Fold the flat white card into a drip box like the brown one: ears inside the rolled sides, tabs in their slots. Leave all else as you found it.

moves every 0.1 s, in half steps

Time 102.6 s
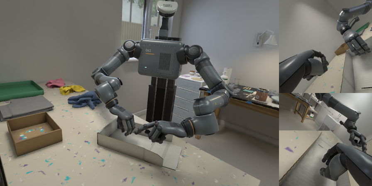C518 R491609425510599496590490458017t517530623i525563624m506563624r486563621e437564519 L518595382441581494580559507000t535423594i530390621m506460564r487462560e614561456

R499558503t500499500i500501500m500501500
R497540503t501505499i500497499m500498500
R496528502t500497502i500502501m500501501
R496526502t500502500i500499500m500499500
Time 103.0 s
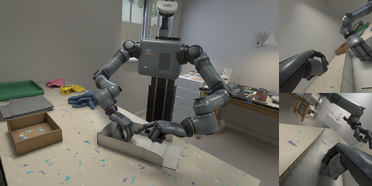C518 R490618426510599496590489458011t518534622i525561624m506562624r486563621e439567520 L518594382441581494580559507000t535423594i530390621m506460564r487462560e614561456

R497526503t500506498i500496499m500498499
Rt498495501i500501500m500501500
Rt499493503
Rt499490504
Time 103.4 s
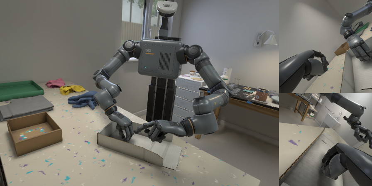C518 R490618426509599495590490458010t518536622i525562624m506562624r486563621e439567520 L517594382441581494580559507000t535423594i530390621m506460564r487462560e614561456

R502524499t498490504 L502502495
Rt498489503
Rt498489502
Rt497489502 L496504495
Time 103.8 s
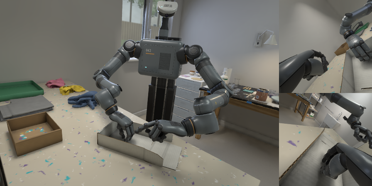C518 R490618426509599495590490458012t518534623i525562624m506563624r486563621e439567520 L518594382441580494580559507000t535423594i530390621m506460564r487462560e614561456

Rt497488502
Lt500506508m500501504r500501501
Rt497488502 Lt497527523i500502501m500500522r501503514
Rt497488502 Lt490564531i500503502m500473552r500490545
Rt496487502 Lt486575521i499506503m500440554r497453560
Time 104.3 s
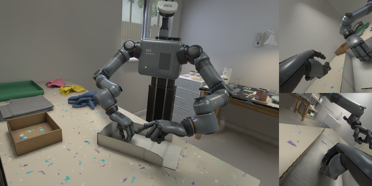C518 R491618426509599495590490458014t518533623i525562624m506563624r486563621e439567520 L518594382441580494580559507006t533448617i529391622m506459590r488466577e614561456

Lt486555508i500503502r495436546
R494528502 Lt490535496m500462509r495441517
Rt496487502 Lt494517496i500499500m500481500
Lt497510497m500489499r499486497
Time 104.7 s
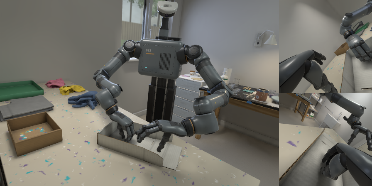C518 R491618426509599495590490458014t517532623i525562624m506563624r486563621e439567520 L518594382441580494580559507091t519506624i529394624m506402625r483401623e614561456

Rt496486503
Lt500499500i500502501m500500499r500500499
R493534503502506499500 L493506490500502500500m500502500r500502500
R491538504502512499500t496485502 L489508485i500502501m500503501r500503500
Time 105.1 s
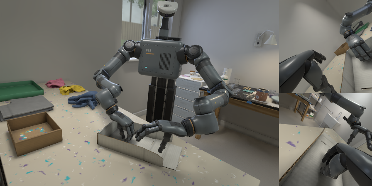C518 R491617426509599495589490456014t517532624i525562624m506563624r486563621e439567520 L518594382441580494580560506096t517510622i529395624m506395624r482395621e613561455

R491540504502510499500e498508516 L487508484501504502500t500496501r500503500
L487510484503504501500t499495501i500504501m500503500r500503500
Rt497484502 L486510482503504501500i500504501m500504500r500504500
Rt497483502 L486512482501504502500t500495501i500504500m500504500r500505500
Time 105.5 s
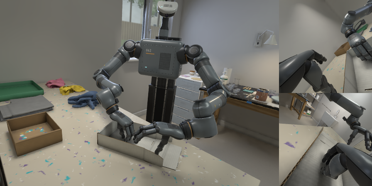C518 R491618426508600494587490452013t516533623i525562624m506563624r486563621e438567521 L515595380440580497580560504090t517506623i528402626m506398625r483399621e608561453

L488516481501504502500t500497500i500501499m500505500r500505500
Rt498482502 L487524484t500496500i500498498m500504500r500505500
L490544487502502499500i500497498m500504500
L497560493500502500500i500496498
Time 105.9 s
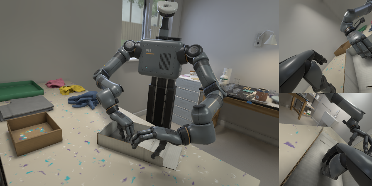C518 R491618426508600495587490452014t516532623i525562624m506563624r486563621e438567521 L513598378439579498579561503081t517502624i528406627m506403625r483404621e602561451

Rt498481502 L510562509500502500500i500496498
Rt498481503 L524550525t500498500m500503500r500502500e527518521
Rt497481503 L532530539502500504500t500491501m500502500e550522535
Rt497480503 L530512548501500508500t501480501i500503501m500505500e555526546
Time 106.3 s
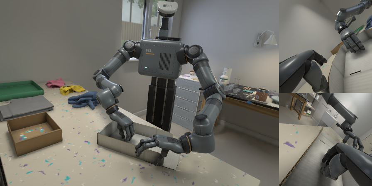C518 R491618425508599494587490452014t517532623i525562624m506563624r486563621e438567521 L518609383438578499578562502076t517498624i528406627m506406625r483406621e605565456

L518506557501500513500t502470498i499510501m500508499r500501500e551528552
L504506559499500513500t502472496i499513500m500509499r500502500e542526552
L485506561500500515500t502476494i499516498m500512499r501506500
L468504557500500515500t500522500i501495497m500500501
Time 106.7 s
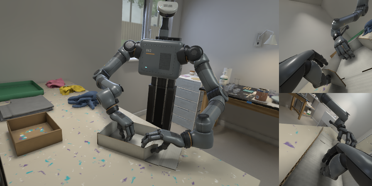C518 R491618425508600495587490452015t517531623i525562624m506563624r486563621e438567521 L520610397430571498571570502032t517468621i526421627m506417624r483409621e615571467

L450506546501500513500t500533501i501493497
L437506530t499537500
L428506509501502502500t500523498m500498500
L426506491i500499500
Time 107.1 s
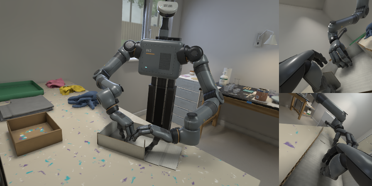C518 R491618425508599494587490452015t517532623i525562624m506563624r486563621e438567521 L508610405426567498567574501073t517504622i527414624m506414625r484413621e611576470

L438508477t500504500e455496472
Rt498481503 L452510470t500499500e459492470
L461510465t500495500
L465510465t499493500
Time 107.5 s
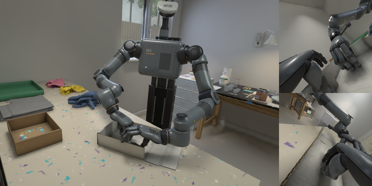C518 R491617426508599494587490452015t516531624i525562624m506563624r486563621e439567521 L497610400426567499567574501075t518505622i527413624m506413625r484413621e601574464

L476508475t499492500
Rt498482502 L494506492t499492500
L522502516t498491500
Rt499482502 L553500536t497491500
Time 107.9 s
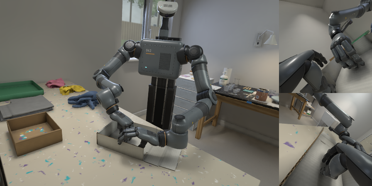C518 R491617425508599494587490452015t516531624i525562624m506563624r486563621e438567521 L497610400426567499567574501066t518496622i527413624m506413625r484413621e601574464

L576502530t498494500
L584502512t499500501i500499500m500499500r500499500e563496529
L584502488503500497500t501502501e554486514
L584502472503498492500e545480504
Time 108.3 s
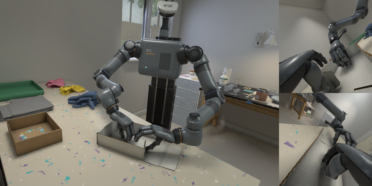C518 R491617425508599494587490452015t516531624i525562624m506563624r486563621e438567521 L512610404426567498567574501063t516492623i527413625m506413625r484412621e615574471

L590498476502498490500t501504501i500497501m500497500r500498500e552476510
Rt500482501 L595496492502496488500t500502500i500499500m500498499r500499500e562474521
L588498521502496488500t500504500i500497500m500496500r500496500e570474542
L570500542502496488500m500497500
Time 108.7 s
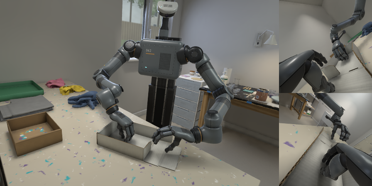C518 R491618425508600494587490452015t517531623i525562624m506563624r486563621e438567521 L535608403432574496573568504069t517496623i527411625m506410624r484410621e628569475

L538502532
L510502509i500499500
Rt500483503
Rt500484503
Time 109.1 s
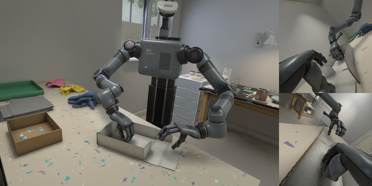C518 R491618425508599494587490452016t517531622i525562624m506563624r486563621e439567521 L541608408435576496575566505073t517498623i528409625m506408625r483408621e634567480

hold
Rt500484504
Rt500484504 L496504495
Rt500484504 L495506493
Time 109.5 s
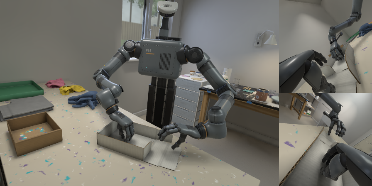C518 R490618425508599494587490452015t517532623i525562624m506563624r486563621e438567521 L540608407435575496575566505073t517498623i528409625m506408625r483408621e633567480

hold
L497506493
hold
hold
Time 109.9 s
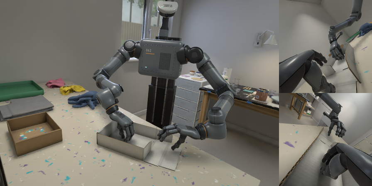C518 R490617425508599494587490452014t517532624i525562624m506563624r486563621e438567521 L540609407434575496575566505073t517498623i528409625m506408625r483408621e633567479

L511502536500498496500t500501500i500498500m500499500r500499500
L525504578501496493500t500502500i500497500m500498500r500498500
L525504594501496493500t500503500m500497500r500498500e561468572
L511504587502498495500r500498500e550468559
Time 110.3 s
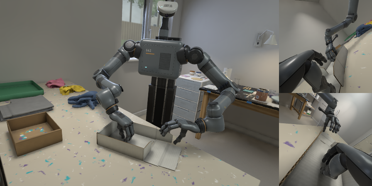C518 R490617425508600494587490452014t517532624i525562624m506563624r486563621e438567521 L545609421438578494578563507077t517500623i528406625m506406625r483406621e643563490

L473504558i500499500e522484525
Rt500483502 L440506524t500499500i500501500m500501500r500500501e494502492
L444508481501500502500m500501500r500501500e477516471
L465510450500500504500t500496500i500502500m500503500r500503500
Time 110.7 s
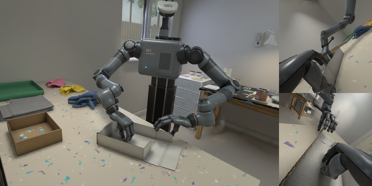C518 R490617425508599494587490452014t517532624i525562624m506563624r486563621e438567521 L537609428438578494578562508078t517501623i528407625m506406625r483406621e643562491

L475508441499502507500t500495501m500501500r500503500
L471504443500506511500t500488501i500506501m500503500r500505500
L459504450499514513500t501478500i499512501m500506500r500505500
Rt500483502 L445506463500524515500t500484500i499508501m500505500
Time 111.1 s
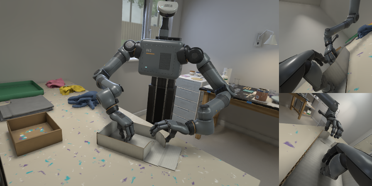C518 R491617425508600494587490452015t517531623i525562624m506563624r486563621e438567521 L531610417432573497573568503062t517490624i527413626m506409625r484411621e632570483

L432506484500530515500t500493499i500504499r500504500
L427504503500532511500t499511499i500497499m500502500r500501500
L432504523501530506500t499514499m500501500e449506457
L440504537501528502500t499514499
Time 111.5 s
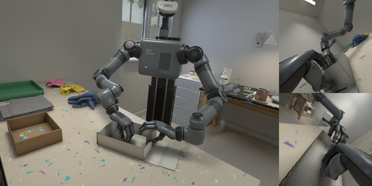C518 R490618425508600494587490452015t517531623i525562624m506563624r486563621e438567521 L516610419427567514565575487060t517491623i527415625m506413625r484414621e617574473

L455506548502522499500
L469506550501516497500t500505500
L484504548502510499500t501501500
Rt499481503 L488504542
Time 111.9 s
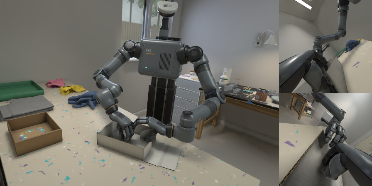C518 R490618426508599494587490452012t517534622i525560624m506563624r486563621e438567522 L510610430429567523563574479069t516499623i527414625m506414625r484418620e615575472

Ri500503501 L489508531t501498500
Ri500505501 L492506506t501497501r499491501
Rt498480503 L498506466499498498500t502496501r499490501
Rt498480503 L508504433499490498500t502496501r499491500
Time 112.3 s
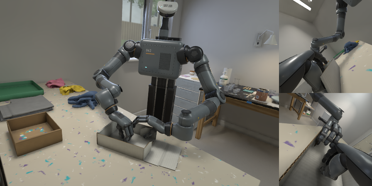C518 R490618425509599494587489451013t520533622i525562625m506563624r486563621e438567521 L510610432430567524563574478066t516496624i527414625m506413625r484417621e616576473

Rt496480503 L525500413500478500500t501497500r499491500
L544504426504472498500t500498500r500495500e523490503
Ri500499500 L562502443502468495500r500501500
L568500455502470495500t499498500i500502500m500503500r500503500
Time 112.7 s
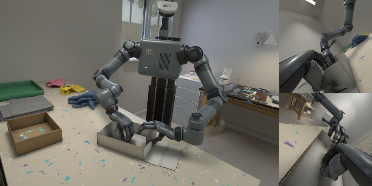C518 R490618425509599495587490452016t517532623i525564625m506563624r486563621e438567521 L519610417427568511567574491063t517493624i527414625m506413625r483409621e619574473

Rt498481503 L563500455505476496500t500497500m500501500r501507500
L555498450508480494500t500489500i500506500m500503500r501508500
L558500447508484494500t500496500i500503500m500503500r500504500
L564502446507486497500t500494500i500504500r500504500e519482494
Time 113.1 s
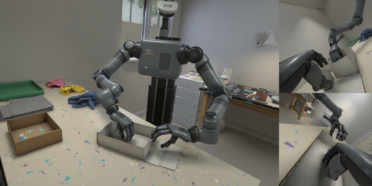C518 R491618425508599494587490452016t517531623i525563625m506563624r486563621e438567521 L533609407429570503570571505052t517486624i527418625m506416625r484417621e626571476

Rt499482503 L568508451506490498500t501487498i499508499m500507499r500502500
L571512458t500501500i500501500m500502500
Rt499483503 L576516463502498499500i500498500
L570514465m500498500
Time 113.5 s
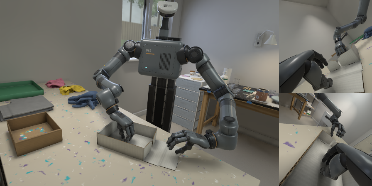C518 R491617425508599494587490452016t517531623i525563625m506563624r486563621e438567521 L549611398429571501570570510047t517484624i526421625m506420625r484419621e628569474

L541510478
L512506488
R492540506 Lt500501500
hold
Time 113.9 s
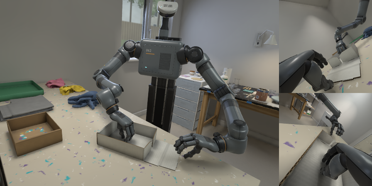C518 R491617425508600494587490452015t517531624i525563625m506563624r486563621e438567521 L555611395429571501570571510051t517487624i527419625m506419624r484419621e627568473

Rt499483502
hold
hold
L495506493
hold
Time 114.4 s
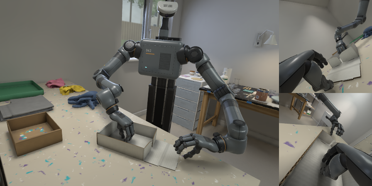C518 R491618425508600494587490452015t517532623i525563625m506563624r486563621e438567521 L554612395429571501570570510052t517487624i527419625m506419624r484419621e627568473

hold
hold
L496518495
L491532495502502499500
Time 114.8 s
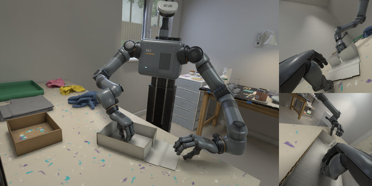C518 R491618425508600494587490452015t517532623i525563625m506563624r486563621e438567521 L554614395429571501570570510051t517487624i527419625m506419624r484419621e626568473

L485534496e484504487
L482528499
Rt500483503 L477524503t499507500
L470518506t498511501
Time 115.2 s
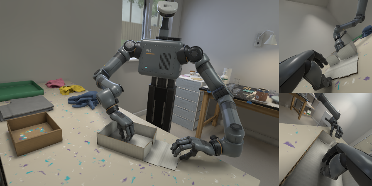C518 R491617425508599494587490452015t516531623i525563625m506563624r486563621e438567521 L551616396429571501571570509042t517478622i527419625m506419624r484419621e624569472

L470516506t499514501
L470516506t499516501
R491540504 L472518506t500516501
R489540505503500497500t501485502 L476522504501502502500t502515501
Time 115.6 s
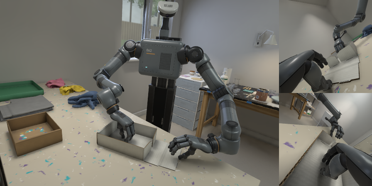C518 R491617425508600494588490453017t516530624i525563625m506563624r486563621e439567521 L549614397430572501571569509049t514485622i527419625m506419624r484419621e625569473

Lt503514501
Lt504514501
Rt501485502 L481526502
Lt505514501
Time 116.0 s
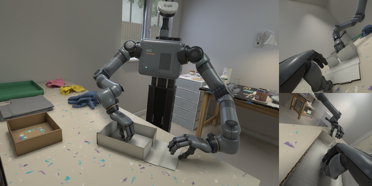C518 R491617425508599494587490452016t516531624i525563625m506563624r486563621e438567521 L549614397431572501572569508051t514486623i527419625m506419624r484419621e625569472

hold
R494540502t502485501 L480522504t505514501
R498540501504502498500 L476518506t506514501
R501540502 L476514506
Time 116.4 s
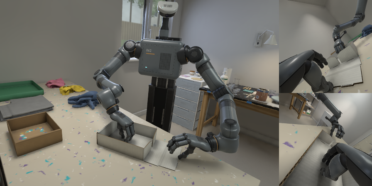C518 R491618425508600494587490452018t517529623i525563625m506563624r486563621e439567521 L548613397431572501572569508056t514492623i527419625m506419624r484419621e626569472

R499540503 L479514507t507509501
Rt502489503 L481516506t508506501
Lt509503501
Rt502491503 L485512505t510500501
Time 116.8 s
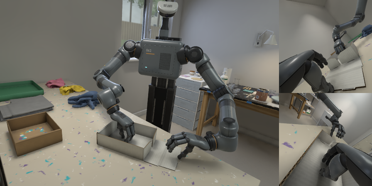C518 R491617425507600494587491451019t517528624i525563625m506563624r486563621e439567521 L546612397431572500572569507061t513496624i527419625m506419624r484419621e626569473

Rt502491502 L487504506t511498501
Rt501492502 L487498506t512495501
Rt501493502 L487490506t512492500
Rt500493502 L486484504t511488500
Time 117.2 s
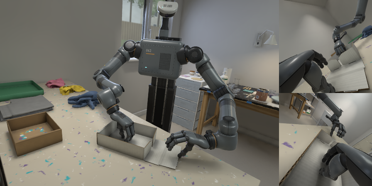C518 R491617425507600494587491451019t518528624i525563625m506563624r486563621e439567521 L546610398430572501572569507065t515500623i527419625m506419624r484419621e627569473

Rt499494502 L486484504t511485500e510494502
Rt499495501 L486492504t511483500
Lt512481500
Rt499496501 Lt511481500
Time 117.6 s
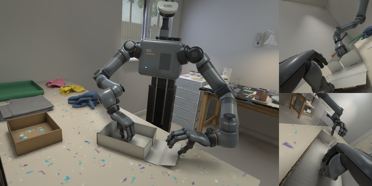C518 R491617425507600495587491451019t518528624i525563625m506563624r486563621e439567521 L546607398430572500572569507060t516495623i527419625m506419624r484419621e628567473

Rt499497501 Lt511481499
Lt511480499
Rt499498501 L480504504505500502500t511483499i500498500m500498500r500498500
R492542506t499499501 L468494507505500496500
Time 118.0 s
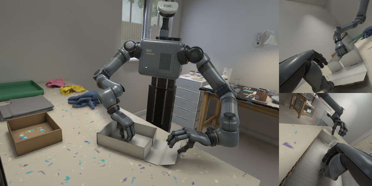C518 R491617425507600495587492451019t517528624i525563625m506563624r486563621e439567520 L546607398432573501573568508056t517491623i527418625m506418624r484418621e629567473

R488542507 L453482512504500489500t510486500i500497500m500497500r500497500
R488542507t499499501 L439484515504500483500t510488500i500496500m500496500r500497500
Rt499498501 L433492516505500481500t510487500i500498500m500498500
R493540503 L431504517505498481500t509492500i500496500m500496500r500496500
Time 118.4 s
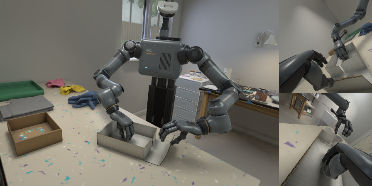C518 R490618426507600494587491451014t516533623i525563625m506563624r486563621e438567521 L537601401444583501583556507047t523479623i527415625m506415624r484415621e632561470

L435514515504498483500t505498500i500499500m500500501r500499500
Rt500493501 L446512512502498490500t501511502i501495500m500495500r500495500e495488483
Rt499491502 L453510512502498499500t500507501i500502500m500502500r500502500e489500490
R503538501t499489502 L460514513502498514500t499512501i500497500m500497500r500497500e482526510
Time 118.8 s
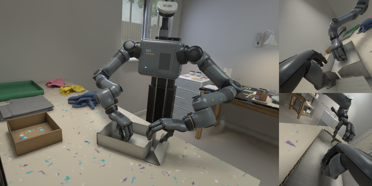C518 R489618426508600494587490451011t517536622i525563625m506563624r486563621e438567522 L527603404450586501586550508057t525486624i527412625m506412625r484412621e631558466

Rt499489502 L470516511500500526500t498508500i500501500m500501500r500501500
Rt499489502 L503506497501500528500t496513500i501495500m500494500r500495500
L537492480501500523500t495513499i501494500m500494500r499494500
Rt499489503 L556498474501500522500t495512499
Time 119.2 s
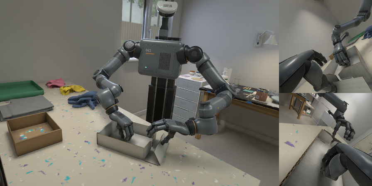C518 R490618426508600494587490451014t517532622i525563625m506563624r486563621e438567522 L529602404434575501575566509077t520501624i528407625m506407625r483407621e628566472

L558516473502500519500t496508498
R497538503 L544536476501500513500t497503499
R495538504 L523546482501500508500t498499500
L499544492t500496501
